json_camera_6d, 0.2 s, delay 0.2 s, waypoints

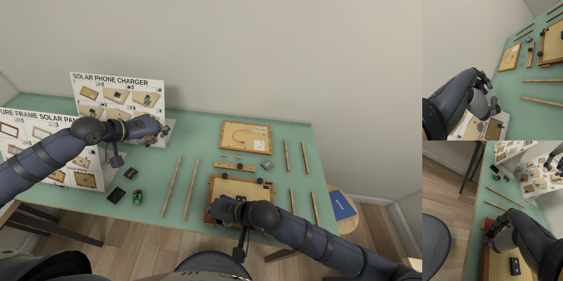R 28 272 605, 0 62 79, -87 -39 30, 15, tips 21 30 124, 19 64 126, 3 57 125, -10 41 62, -22 41 56. L -184 -4 625, 12 33 94, -83 55 -9, 10, tips 18 -29 106, 18 -65 107, 7 -43 74, -10 -40 66, -21 -39 59. Base. Camera 678, 0 -62 -79
{"right": {"position": [0.028, 0.272, 0.605], "rotation": [-0.489, 0.687, -0.538, -0.872, -0.386, 0.300], "gripper": 0.015, "thumb": [0.021, 0.030, 0.124], "index": [0.019, 0.064, 0.126], "middle": [0.003, 0.057, 0.125], "ring": [-0.010, 0.041, 0.062], "little": [-0.022, 0.041, 0.056]}, "left": {"position": [-0.184, -0.004, 0.625], "rotation": [0.544, 0.766, -0.343, -0.830, 0.550, -0.088], "gripper": 0.010, "thumb": [0.018, -0.029, 0.106], "index": [0.018, -0.065, 0.107], "middle": [0.007, -0.043, 0.074], "ring": [-0.010, -0.040, 0.066], "little": [-0.021, -0.039, 0.059]}, "base": [0.000, 0.000, 0.000]}

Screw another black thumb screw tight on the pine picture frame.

{"right": {"position": [0.027, 0.273, 0.604], "rotation": [-0.492, 0.683, -0.540, -0.871, -0.387, 0.304], "gripper": 0.025, "thumb": [0.013, 0.025, 0.124], "index": [0.028, 0.063, 0.126], "middle": [0.006, 0.066, 0.126], "ring": [-0.010, 0.041, 0.062], "little": [-0.021, 0.041, 0.055]}, "left": {"position": [-0.184, -0.004, 0.625], "rotation": [0.544, 0.766, -0.343, -0.830, 0.550, -0.088], "gripper": 0.011, "thumb": [0.018, -0.028, 0.106], "index": [0.018, -0.065, 0.107], "middle": [0.007, -0.044, 0.073], "ring": [-0.010, -0.040, 0.065], "little": [-0.021, -0.039, 0.059]}, "base": [0.000, 0.000, -0.001]}
